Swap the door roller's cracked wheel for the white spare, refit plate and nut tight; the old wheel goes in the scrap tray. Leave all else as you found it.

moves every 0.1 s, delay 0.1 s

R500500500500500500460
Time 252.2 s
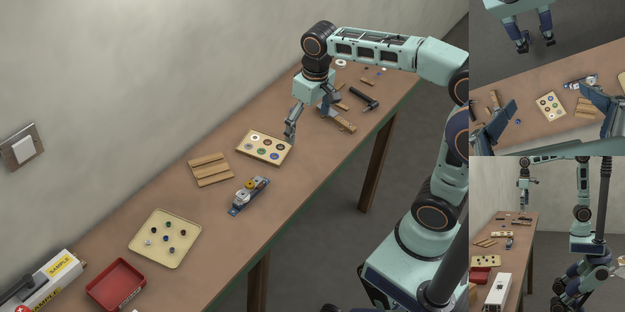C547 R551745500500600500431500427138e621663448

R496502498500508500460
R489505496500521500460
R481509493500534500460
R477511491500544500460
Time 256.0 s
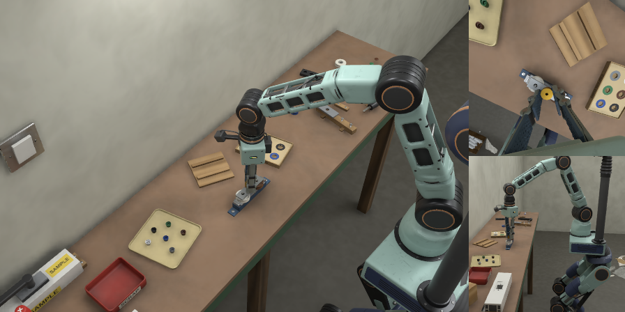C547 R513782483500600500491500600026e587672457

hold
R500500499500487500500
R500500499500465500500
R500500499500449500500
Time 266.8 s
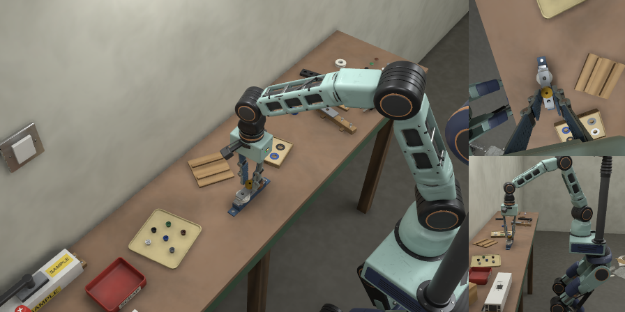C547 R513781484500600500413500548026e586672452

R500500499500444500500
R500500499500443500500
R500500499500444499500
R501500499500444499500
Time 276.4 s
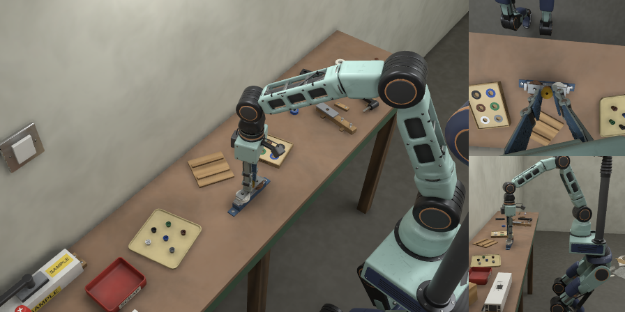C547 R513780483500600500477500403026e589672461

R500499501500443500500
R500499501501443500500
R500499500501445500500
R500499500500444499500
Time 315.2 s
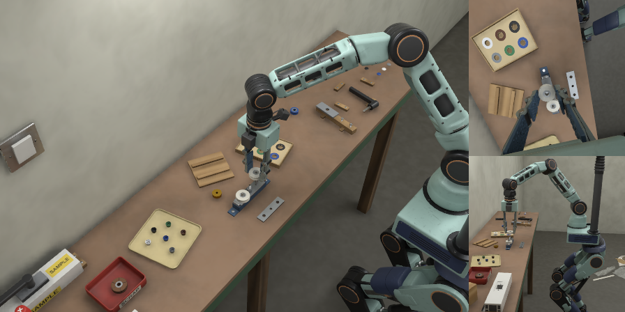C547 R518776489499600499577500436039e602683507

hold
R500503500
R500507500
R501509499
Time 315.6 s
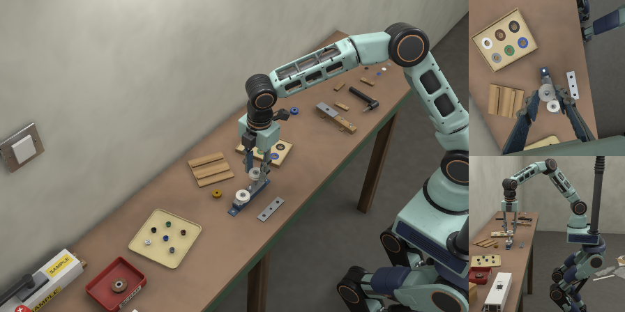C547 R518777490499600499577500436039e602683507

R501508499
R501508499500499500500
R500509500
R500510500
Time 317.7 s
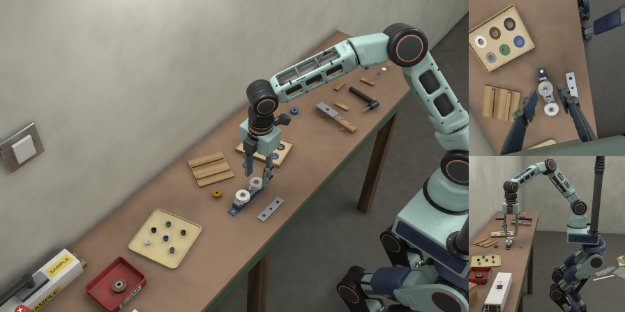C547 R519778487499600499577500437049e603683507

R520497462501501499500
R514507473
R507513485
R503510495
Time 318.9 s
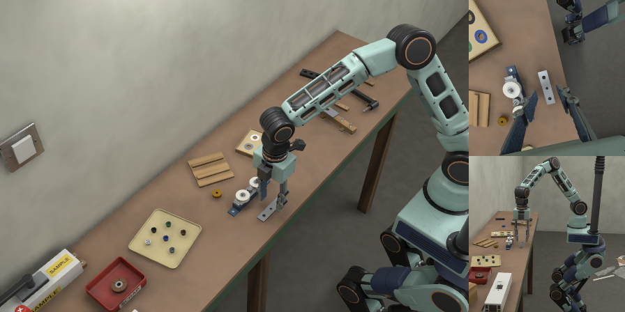C547 R528787472500600500576500436049e603680501

R500516499
R500508500
hold
hold
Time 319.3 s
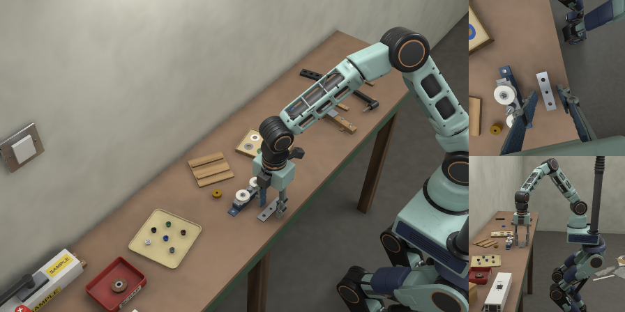C547 R528793471500600500577500436049e600683501

R500500500500501500460
R500500500500501500490
R500500500500500500460
R500500500500500500460
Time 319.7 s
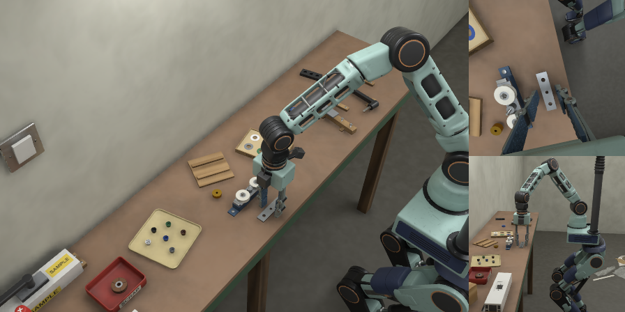C547 R528793471500600500576500435041e600682501

hold
hold
hold
hold
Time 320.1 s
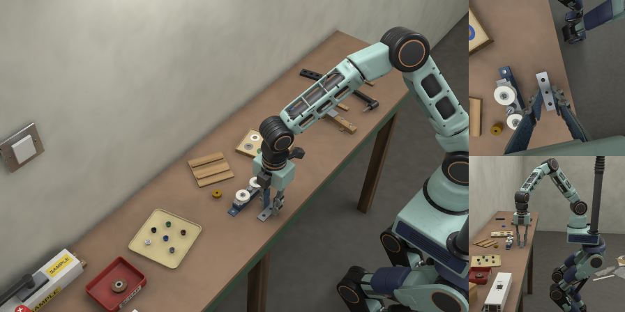C547 R528793471500600500576500435024e601682501

hold
hold
R500486500
R499471501
R493460506
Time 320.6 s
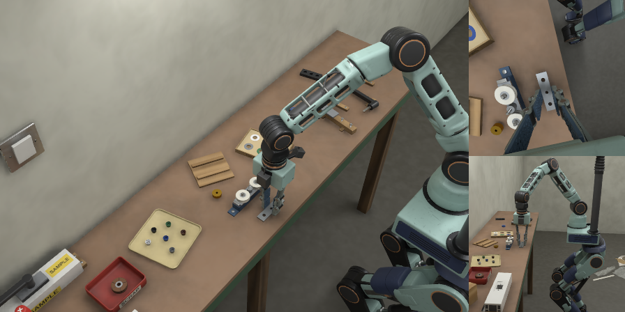C547 R528791471500600500576499435024e601682501

R484460513500499500500
R473473521
R466490527e478520512
R472506522
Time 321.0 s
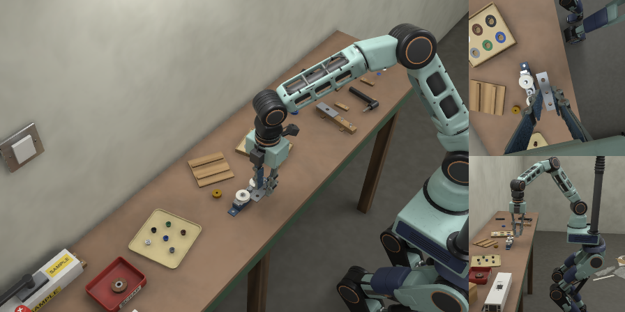C547 R523776475500600500577500436024e602681501

R484513512
R494509504501499501500
hold
hold
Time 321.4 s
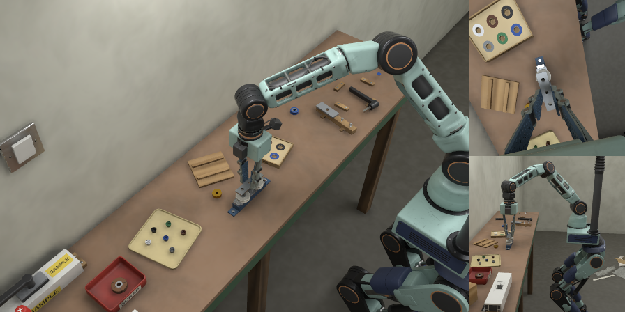C547 R513778483500600500577499436024e596688505

hold
R500505501
R501510501
R500513500
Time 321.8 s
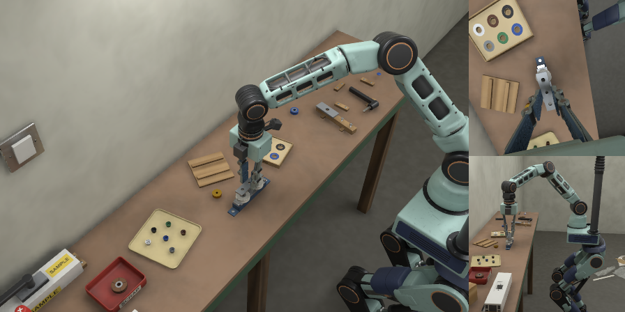C547 R513779483500600500577500436024e596688505

R500512500
R500508500
hold
hold
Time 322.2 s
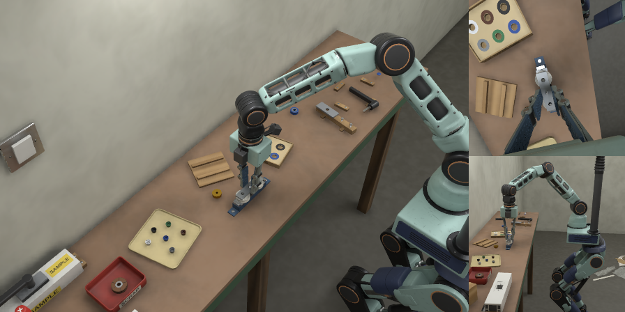C547 R513783483500600500577500436024e595689505

R500502500500500500514
hold
hold
hold
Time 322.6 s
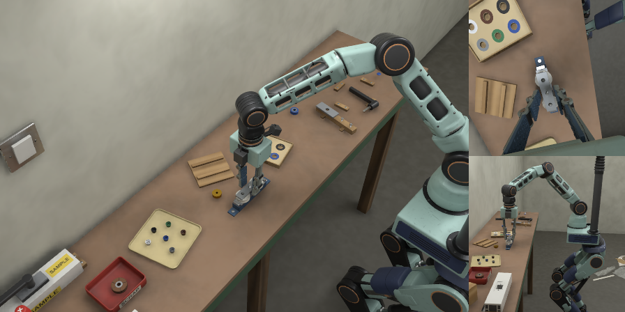C547 R513784483500600500577500436038e595689505

hold
hold
R500488500500500500506
R498478500500497500500
R486478500500484500500
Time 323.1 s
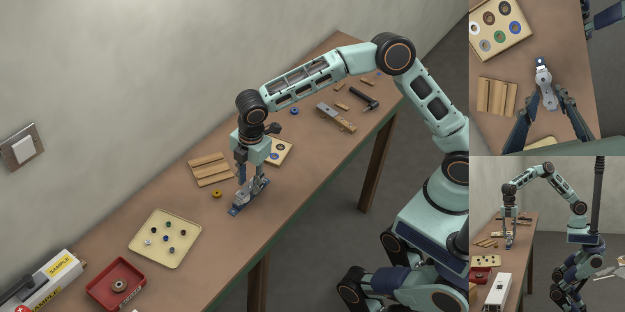C547 R513781483500600500577500437044e595688505

R474485501500469499500
R466494501500459499500
R465499501500457500500
R465501501500457500500
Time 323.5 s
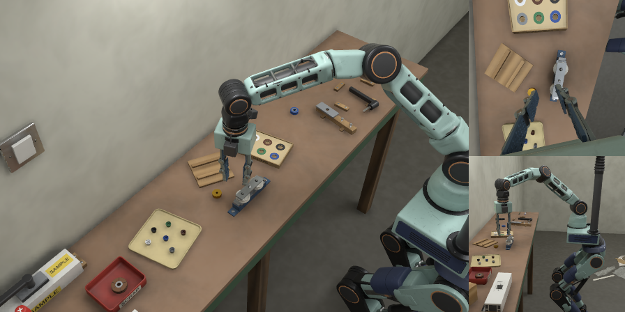C547 R502775483501600500598499480044e588695505

R469503501501461501500
R479509500501473501500
R490513500500487501500
R496510500
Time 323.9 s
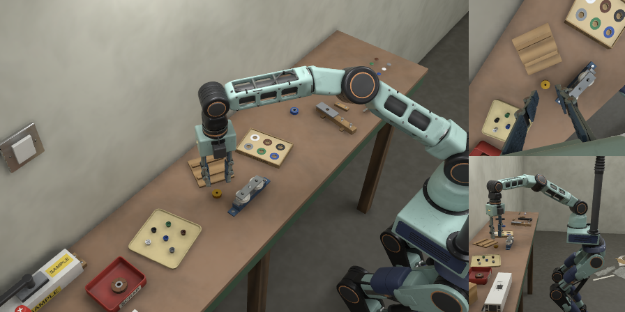C547 R491778483501600500596499528044e577709501

hold
R500500500500500500500
hold
hold
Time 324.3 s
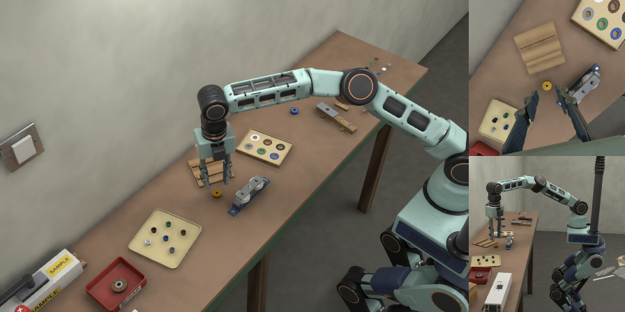C547 R490779483500600500595500530044e576710501

R500510500
R500520501
R500524501
R500522500
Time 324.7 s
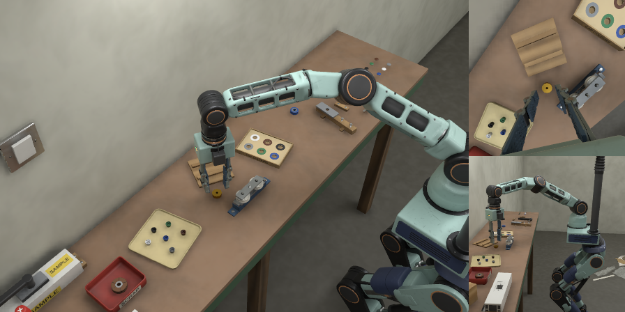C547 R490784484500600500595500530044e576711502

R500518500
R500514501
R501508500
hold
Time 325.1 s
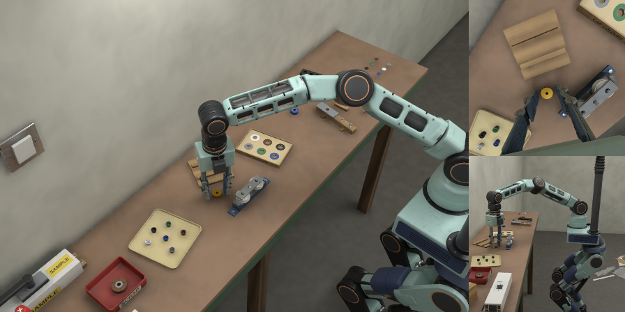C547 R490792484500600500596500530044e575713503

hold
hold
R500500500500501500460
R500500500500501500460
R500500500500500500460
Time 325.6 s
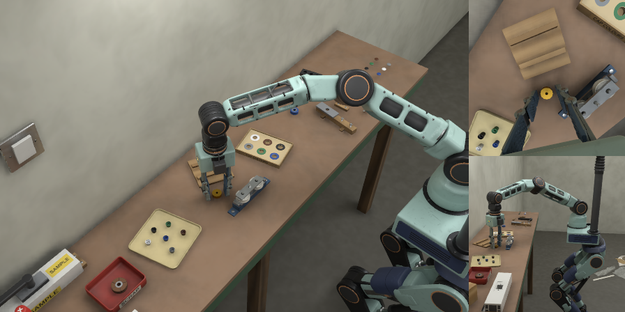C547 R490792484500600500596500529041e576713503

hold
hold
hold
hold
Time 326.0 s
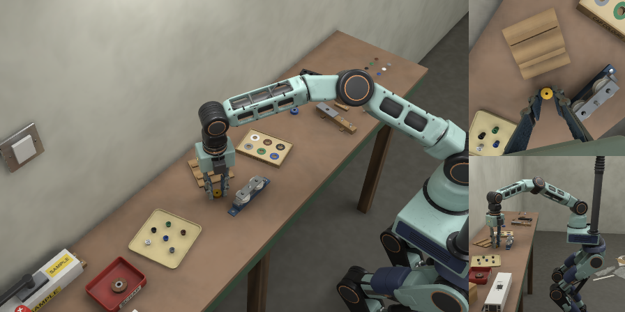C547 R490792484500600500596500529026e576713503

hold
R500485500e501498500
R501469500500498500500e503493498
R506459500501488500500e508486499
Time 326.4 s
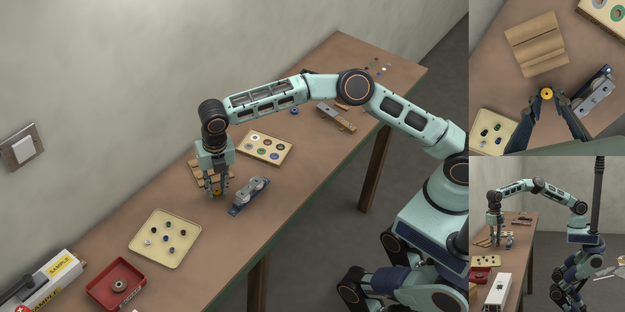C547 R490790484500600500596500529026e576712503

R513460499500475500500
R521474499500461499500
R526491499500451499500
R528500499500447499500
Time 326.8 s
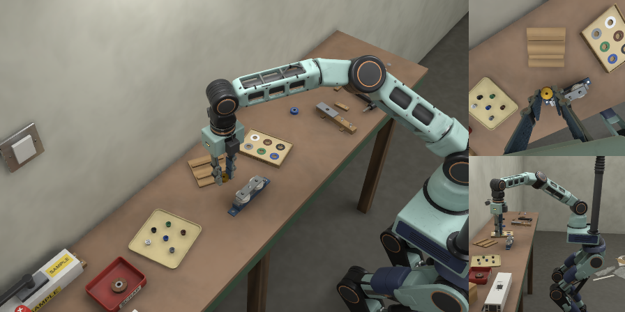C547 R497775483500600500573500569026e581705505

R528500499500447499500
R528500498499448499500e518493523
R526501498499450499500e516497523
R519506499500464499500
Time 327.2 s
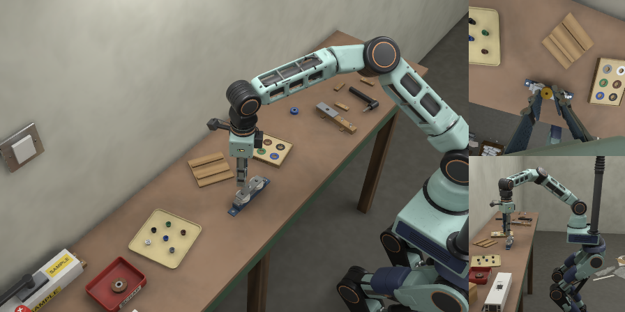C547 R509775483499600500501500600026e590699515

R511511499500479499500
R504509500500490499500
hold
hold
